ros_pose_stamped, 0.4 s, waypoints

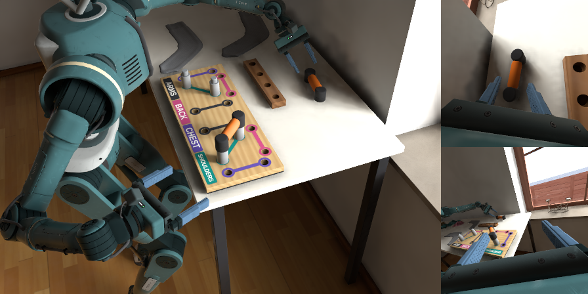R 285 -390 255, 71 70 -10, 69 -72 -5, 110. L 609 303 84, 48 -42 -77, -87 -19 -45, 54. Base. Camera 426 -1032 983, -7 72 -69, 100 4 -6
right_pose: {position: {x: 0.2848, y: -0.3901, z: 0.2550}, orientation: {x: -0.692, y: -0.263, z: -0.617, w: 0.268}}
right_gripper: {position: 0.1100}
left_pose: {position: {x: 0.6095, y: 0.3029, z: 0.0838}, orientation: {x: -0.691, y: 0.638, z: -0.340, w: 0.012}}
left_gripper: {position: 0.0540}
base: {forward: 0.0000, left: 0.0000, turn_left: 0.000}

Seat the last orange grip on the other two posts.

right_pose: {position: {x: 0.2848, y: -0.3901, z: 0.2551}, orientation: {x: -0.692, y: -0.263, z: -0.617, w: 0.268}}
left_pose: {position: {x: 0.6268, y: 0.2886, z: 0.0557}, orientation: {x: -0.680, y: 0.647, z: -0.346, w: 0.003}}
left_gripper: {position: 0.0410}
base: {forward: -0.0002, left: 0.0000, turn_left: 0.000}
